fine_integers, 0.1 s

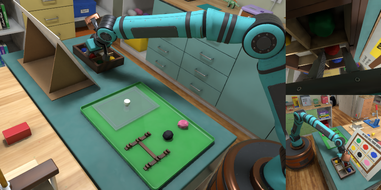R 909 -567 37, 32 -51 -80, 85 53 0, 38. Base. Camera 910 406 600, -22 -74 -63, -98 18 12
90887,-56706,3657,12388,22285,-4138,3756,0,0,0

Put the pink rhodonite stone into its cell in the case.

90868,-56689,4116,12381,22272,-4140,3756,0,-3,0
